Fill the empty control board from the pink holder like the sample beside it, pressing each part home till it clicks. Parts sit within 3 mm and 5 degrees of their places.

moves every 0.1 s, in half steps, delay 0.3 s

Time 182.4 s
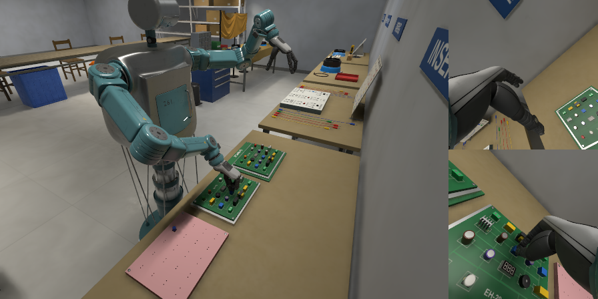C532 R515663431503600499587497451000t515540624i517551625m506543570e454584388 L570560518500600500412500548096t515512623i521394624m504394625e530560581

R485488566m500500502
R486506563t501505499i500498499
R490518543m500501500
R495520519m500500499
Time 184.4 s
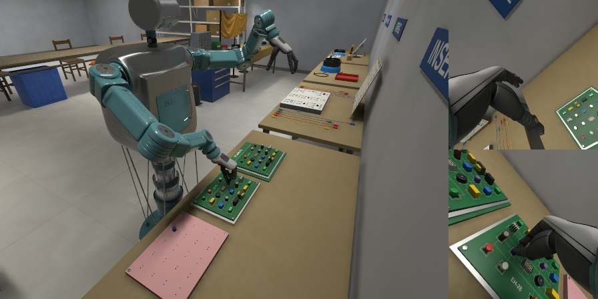C532 R512662446503600499594496466000t514541625i517552626m506544571e458586394 L570559518500600500412500548096t515512623i521394624m504394625e530560581

R492524498
R495516496
R501500498
R503488497
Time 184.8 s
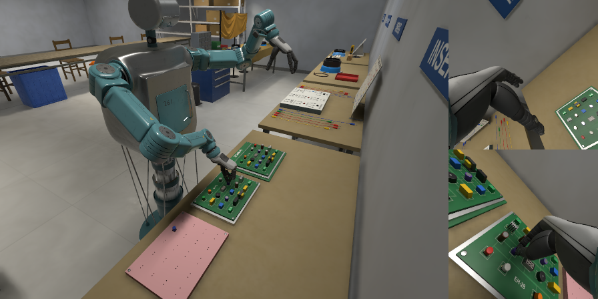C532 R512663446504600499592495461000t514542624i516552626m506544571e458587395 L570559518500600500412501548096t515512623i521394624m504394625e530559581

R502486499i501496499
R500488500
hold
hold
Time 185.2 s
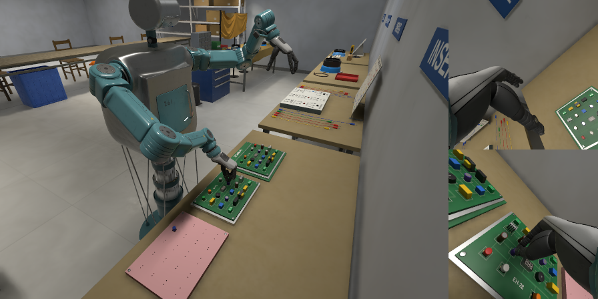C532 R512661445503600499592497461000t514540625i517551626m506544571e458586394 L570559518500600500412500548096t515512623i521394624m504394625e530560581

hold
hold
hold
R494500490500502500500
R490500478500506500500
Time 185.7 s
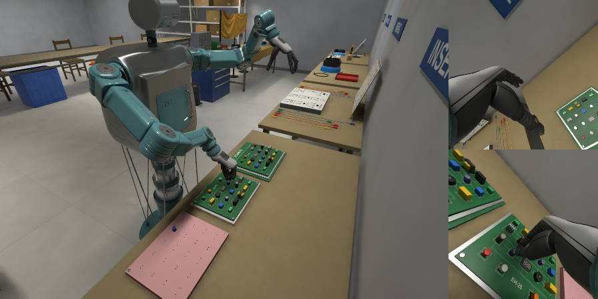C532 R512661446503600499592496461000t514540625i517551626m506544571e458586394 L570559518500600500412500548096t515512623i521394624m504394625e530559581

R479500463500510500500e484494477
R473502455500512500500e477492471
R478508460500512500500
R486514475500510500500i500497499
R493514488
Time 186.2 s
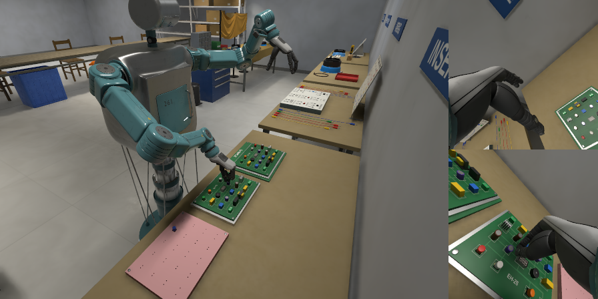C532 R509660440503600499590496456000t514540625i517551626m506544571e455585390 L570559518500600500412500548096t515512623i521394624m504394625e530560581

R497514495t501503499
R496516499i501498500
R494522500i501496498
R492528498i501495498
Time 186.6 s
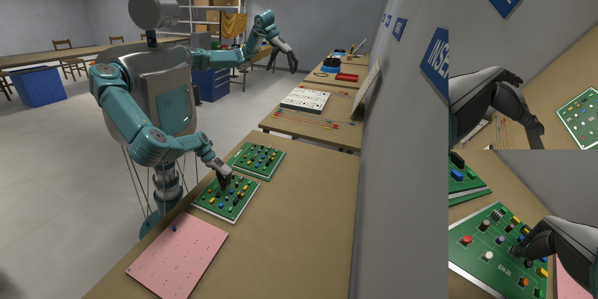C532 R506663435504600498587496451000t514540625i517551625m506544571e452586388 L570559518500600500412500548096t515512623i521394624m504394625e530560581

R490534497t501503499
R490534497
R493530496t502504499i501492498
R497512497
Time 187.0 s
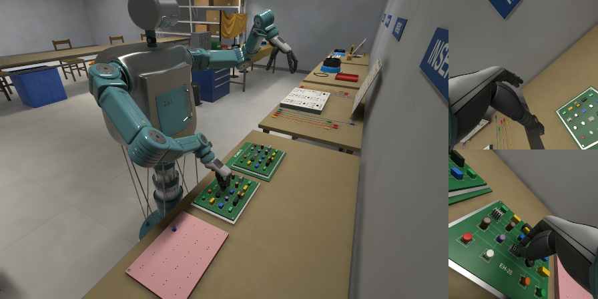C532 R506664436505600498587495451000t514540624i517553626m506544571e452587389 L570559518500600500412501548096t515512623i521394624m504394625e530559581

R501494496e507488498
R496486484
R487484471
R477492462i500497499
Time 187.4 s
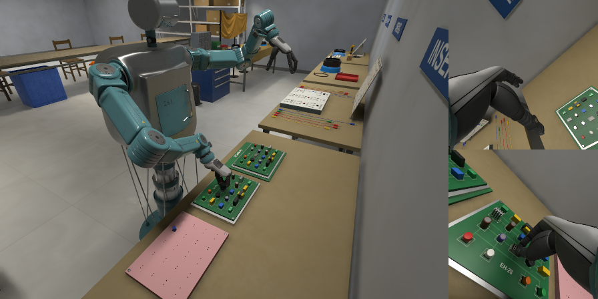C532 R506664435503600499587496451000t515540624i517552626m506544571e452586388 L570560518500600500412500548096t515512623i521394624m504394625e530560581

R479498459
R483502466
R488506478
R493510490
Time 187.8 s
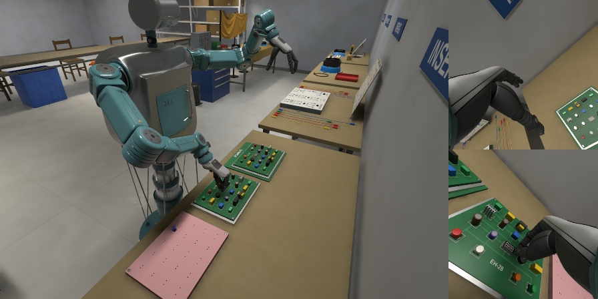C532 R502662428503600498587496451000t515540625i517551626m506544571e447584383 L570559518500600500412500548096t515512623i521394624m504394625e530560581

R499512498
R498514499
R496518501e503504505
R492526498t501504499
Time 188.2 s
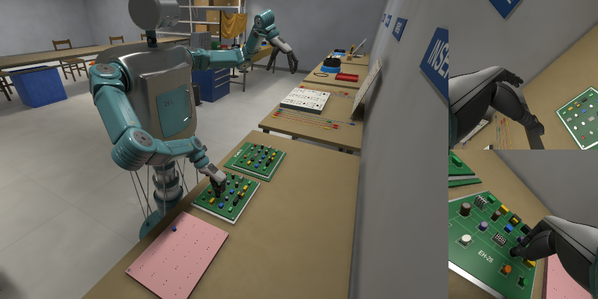C532 R501663425503600498587496451000t515540625i517551626m506544571e444584381 L570559518500600500412500548096t515512623i521394624m504394625e530560581

R492528498
R497514497
R502496494
R496484484
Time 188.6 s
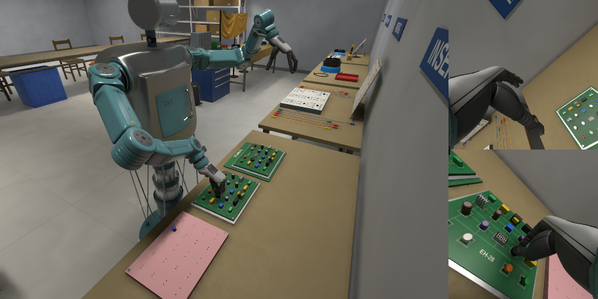C532 R500663426505600499587495452000t514542624i516553626m506544571e444583381 L570559518500600500412501548096t515512623i521394624m504394625e530559581

R489476474
R479482463
R476494460e468478472
R481502465
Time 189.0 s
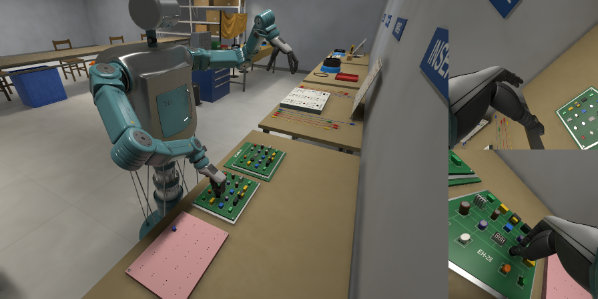C532 R500661424503600498587496451000t514541624i516552626m506544571e442581378 L570560518500600500412500548096t515512623i521394624m504394625e530559581

R488506476
R495508488
R497512495
R496516499
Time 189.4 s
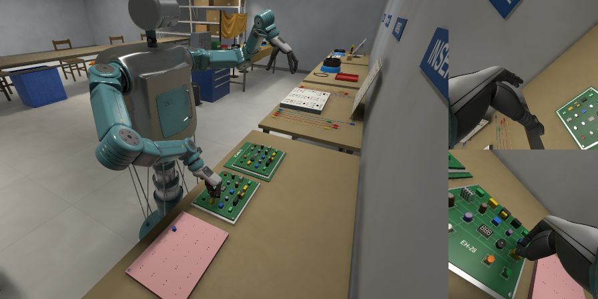C532 R495660416504600498587496451000t514541624i516552626m506544571e437578374 L570559518500600500412500548096t515512623i521394624m504394625e530560581

R494520500i501493498
R492526500
R492532500
R492532498
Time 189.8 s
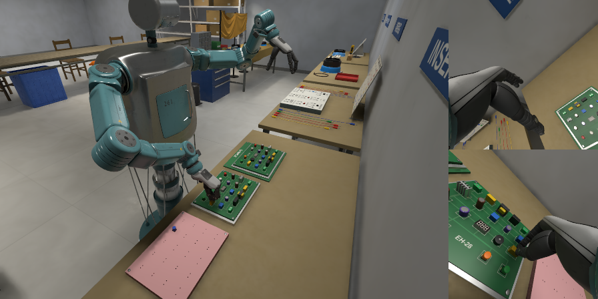C532 R495662415504600498587496452000t514541624i516552626m506544571e436579374 L570559518500600500412500548096t515512623i521394624m504394625e530559581

R492530498
R499512498
R502492499
R504486499e507486498
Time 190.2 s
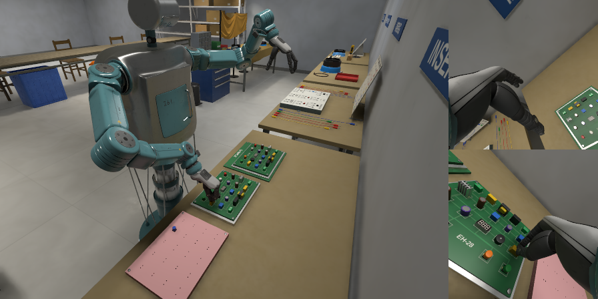C532 R495662416505600498587495451000t513542624i516552626m506544571e435580374 L570559518500600500412501548096t515512623i521394624m504394625e530560581

R502484501i500496499
Ri500497499
Rt501504499
hold
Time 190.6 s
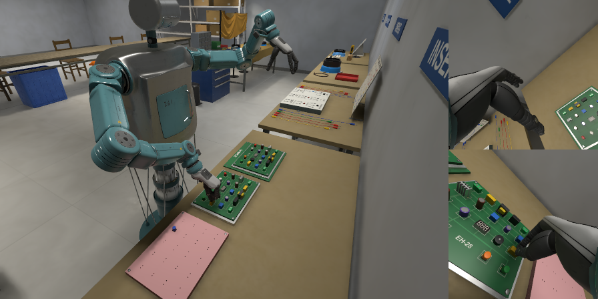C532 R495660415503600498587496451000t514540625i517551625m506544571e436578374 L570559518500600500412500548096t515512623i521394624m504394625e530560580

hold
Ri500498499m500500501
R502498501t501504499
R500488500t501500499i500502500
